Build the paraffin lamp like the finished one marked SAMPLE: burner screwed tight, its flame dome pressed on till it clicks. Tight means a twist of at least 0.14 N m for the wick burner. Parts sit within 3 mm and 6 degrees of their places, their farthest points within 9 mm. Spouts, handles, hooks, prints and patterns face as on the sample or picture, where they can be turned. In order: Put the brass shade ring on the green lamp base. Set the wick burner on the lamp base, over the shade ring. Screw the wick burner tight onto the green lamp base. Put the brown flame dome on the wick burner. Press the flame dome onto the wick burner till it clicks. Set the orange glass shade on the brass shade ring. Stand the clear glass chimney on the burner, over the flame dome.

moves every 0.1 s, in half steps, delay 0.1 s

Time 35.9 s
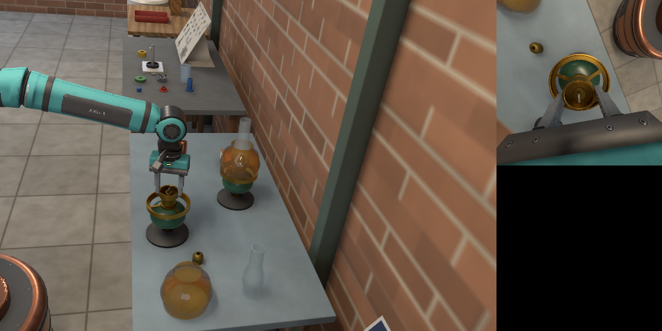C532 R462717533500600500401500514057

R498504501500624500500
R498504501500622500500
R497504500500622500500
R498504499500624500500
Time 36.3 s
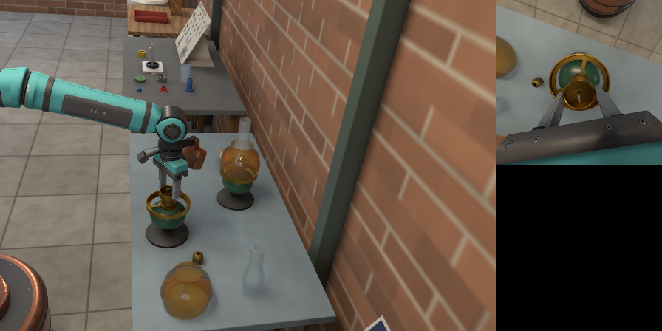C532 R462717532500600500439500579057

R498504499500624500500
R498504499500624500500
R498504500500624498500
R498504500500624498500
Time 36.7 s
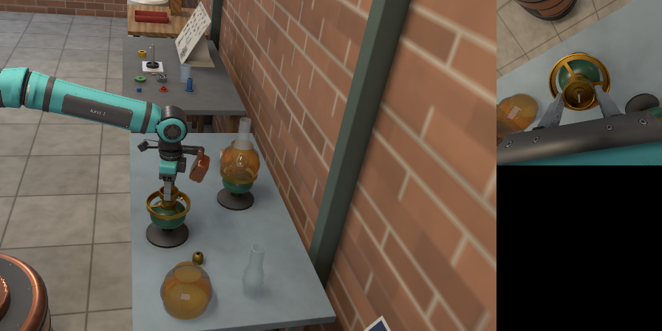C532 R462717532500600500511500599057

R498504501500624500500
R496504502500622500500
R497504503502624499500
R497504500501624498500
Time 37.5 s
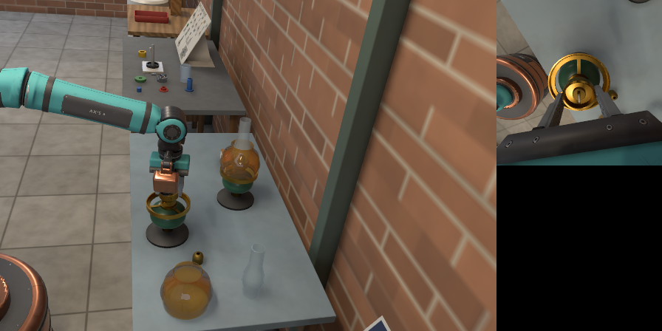C532 R462717532500600500600500493057

R499502502500624500500
R499500503500620500500
R498500501499600498500
R499500501499574499515
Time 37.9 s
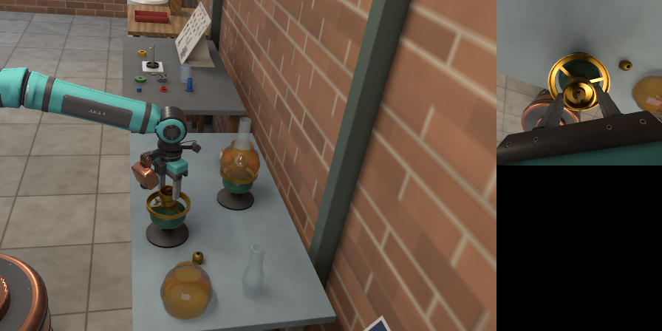C532 R462717532500600500567500426057

R499500502500542500500
hold
hold
R498496499499494497500
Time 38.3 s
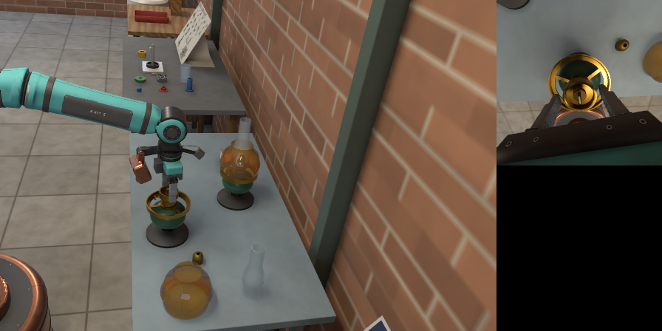C532 R462718533500600500538500407072

R498494499499458497500
R498494499500416500500
R498494499500386500500
R500496500500378500500
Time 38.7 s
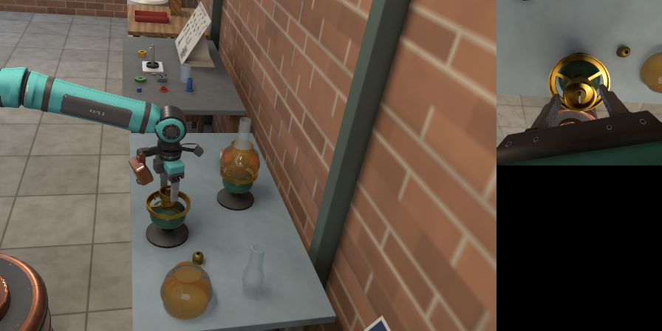C532 R462717532500600500557500418072

R499496501500376500500
R498498501500376500500
R498498501500376500500
R498498498500376498500
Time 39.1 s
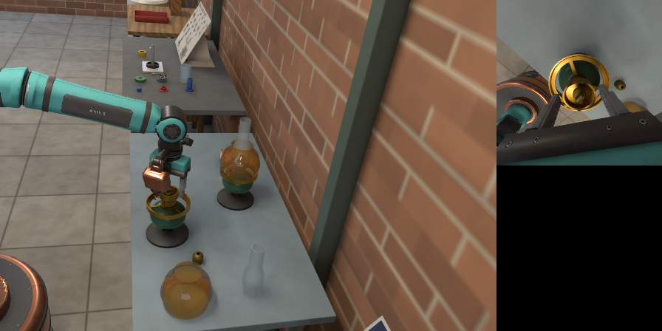C532 R462717533500600500598500480072

R498498498500376498500
R498498500500376500500
R498498499500376500500
R497498501500376500500
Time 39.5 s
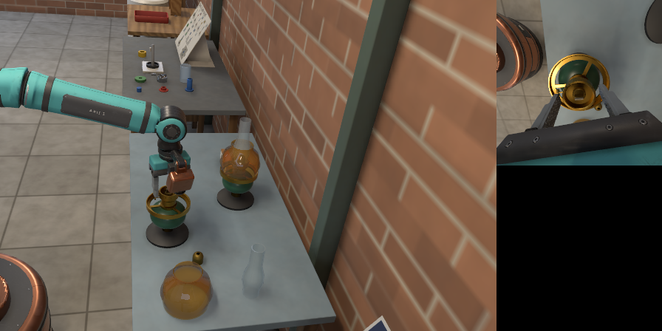C532 R462717532500600500584500554072

R497496500500376500500
R497496500500376500500
R500498500500374500500
R500498500502374500500
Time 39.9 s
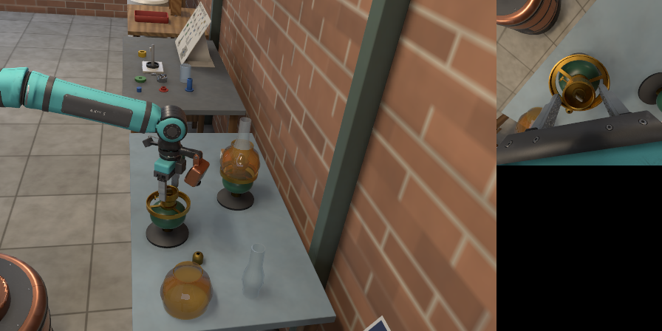C532 R462717533499600500522500597072

R498498500502376498500
R498498500500376498500
R496498499500376500500
R498498499500376500500
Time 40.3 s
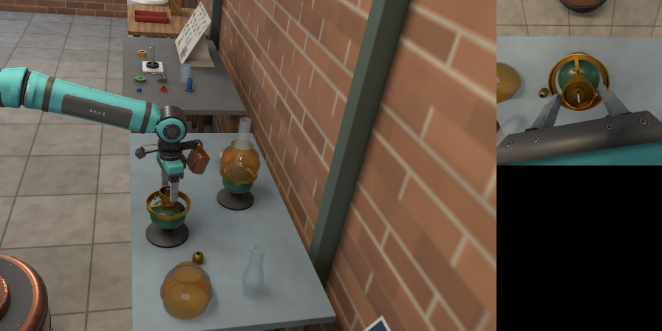C532 R462717533500600500448500585072

R499498499500376500500
R499496498500376500500
R498496501500376500500
R498498500500382500500
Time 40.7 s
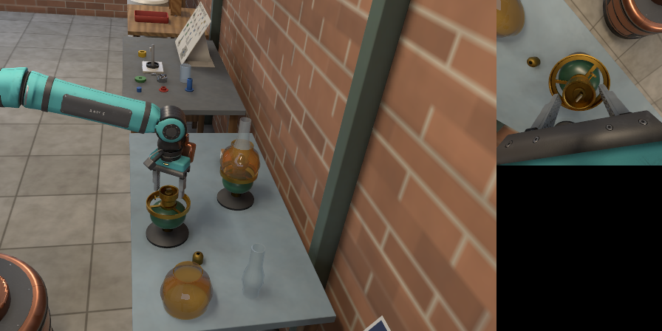C532 R462717532500600500403500524072

R498498500500410500500
R498498500500442500500
R498498499500472500500
hold
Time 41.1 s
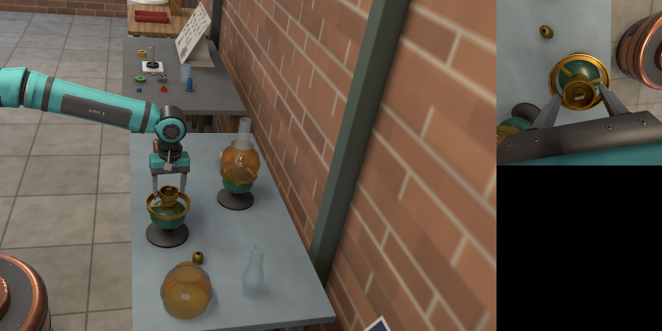C532 R462717533500600500406501466072

R498498499
R498498499500502500460
R498498499500502500460
R498498499500500500460
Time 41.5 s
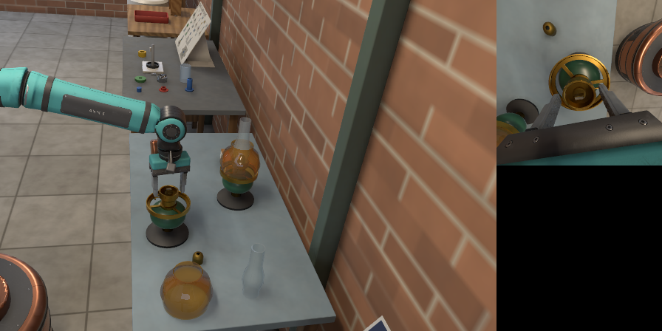C532 R462717533500600500408500461072

hold
R498496499500500500460
R498496499500500500490
R498496499500500500490
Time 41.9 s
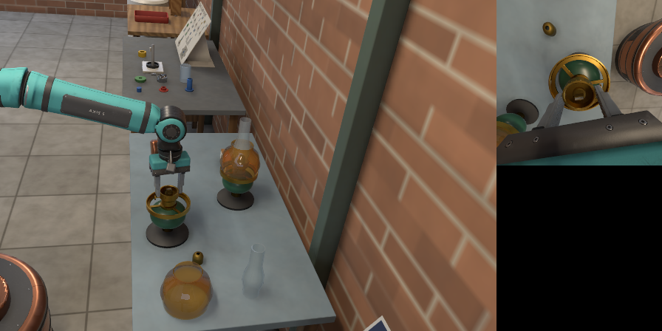C532 R462717532500600500408500462057

R498496499500500500490
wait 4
R500498500500546500500
R500500500500592500500
R500502500500626500500
R500502500500632500500
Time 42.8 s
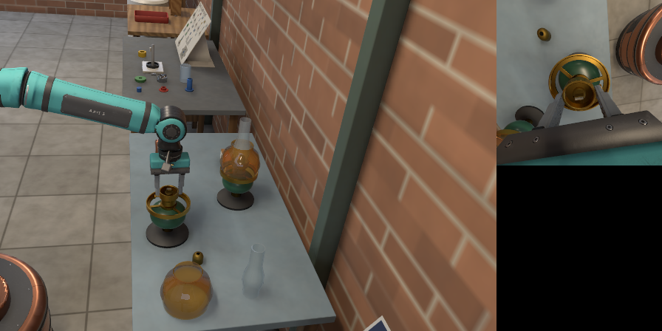C532 R462717532500600500401500484057

R498504500500634500500
R498504500500634500500
R498504501500634500500
R498504501500632500500
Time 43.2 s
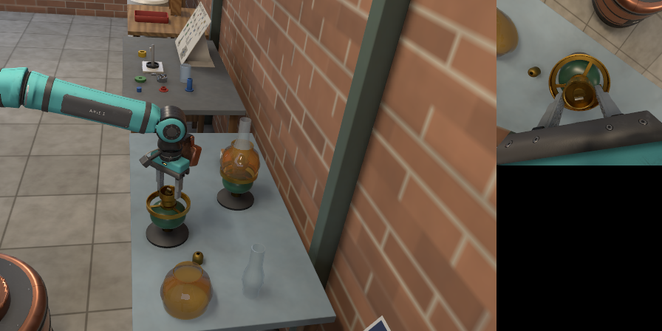C532 R462717532500600500421500562057

R498504499500632500500
R498504499500632500500
R498504499500634500500
R498504500500634500500
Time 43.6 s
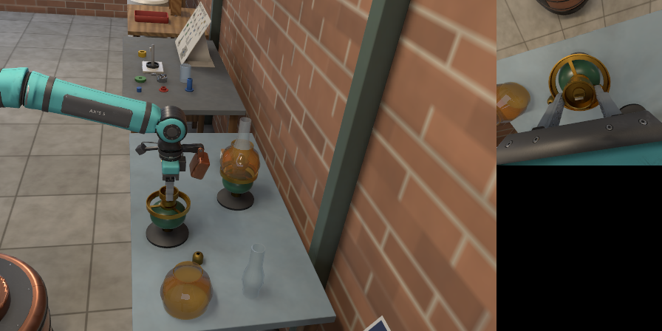C532 R462717532500600500492500600057

R498502500500634500500
R498502501500632500500
R498502501500632500500
R499502501501634499500
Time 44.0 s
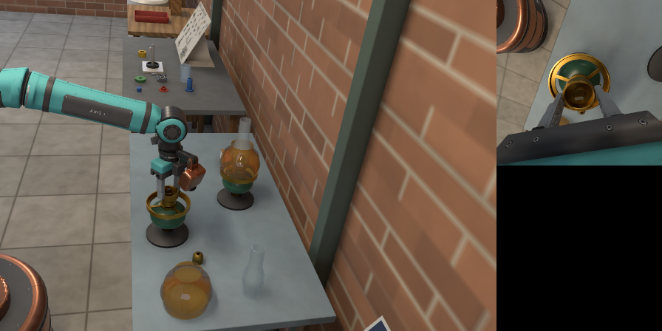C532 R462717532500600500568500573057

R497502500501634498500
R497502501501634498500
R498502502500632498500
R498502502500632500500
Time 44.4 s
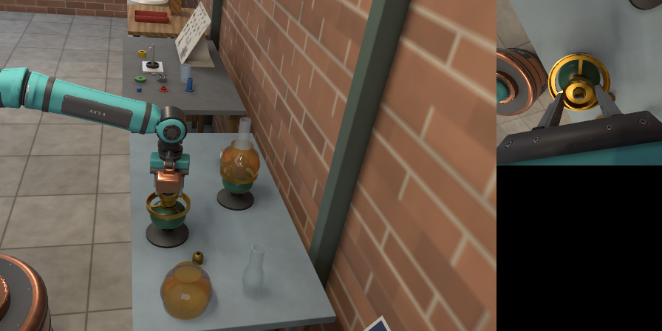C532 R462717532500600500600500500057

R498500502500632500500
R499500503499630498500
R498498501499608498500
R499498501500578500514
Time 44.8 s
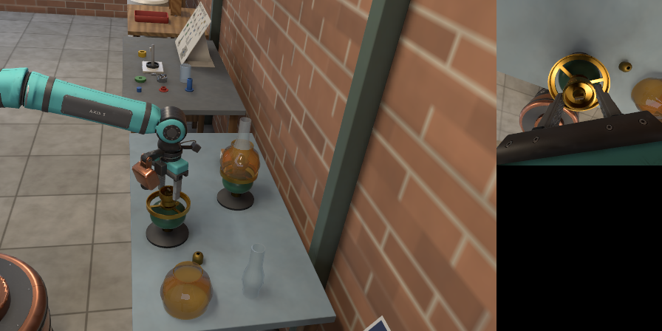C532 R462718532500600500568500427057

R499498502500544500500
hold
hold
R498498499498492499500
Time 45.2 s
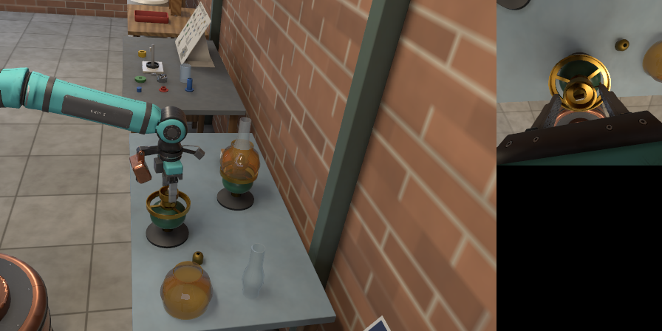C532 R462718533500600500537501407071

R498498499498454499500
R498496499500410500500
R498496499500380500500
R498496499500370500500
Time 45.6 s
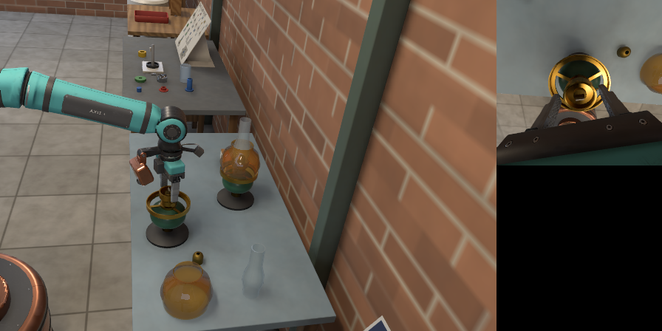C532 R462718533500600500558500419071

R497498500500370500500
R498498501500368500500
R498498501500368500500
R500498500500368500500
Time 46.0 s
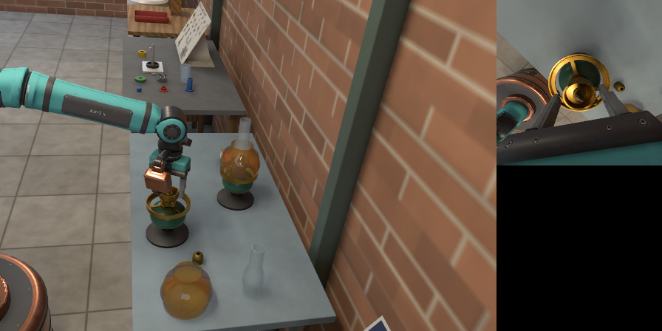C532 R462717533500600500599500486071

R498498498500370500500
R498496499501370498500
R498496499501370498500
R497496500501368498500
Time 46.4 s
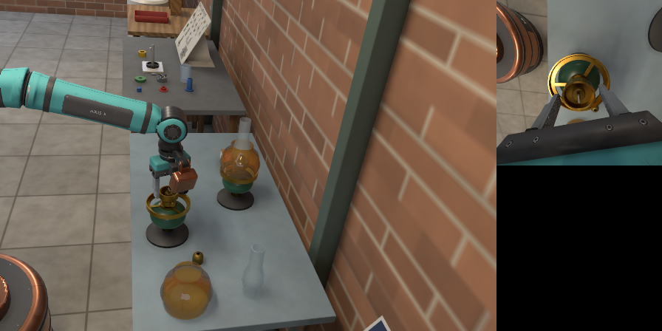C532 R462718532500600500578500562071

R497498500500368500500
R497498499500368500500
R498498499500370500500
R498498500500370500500
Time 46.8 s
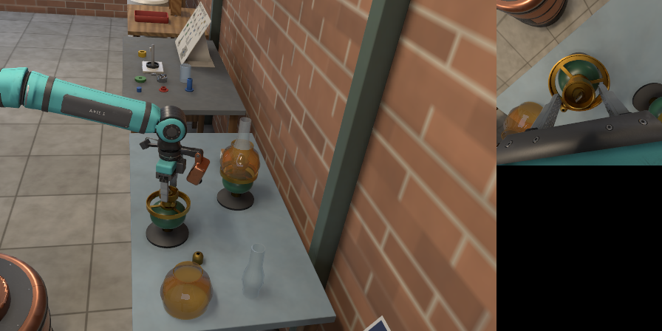C532 R462717533500600500508500600071

R498498500500370500500
R498498499500368500500
R498498499500368500500
R499498499500368500500
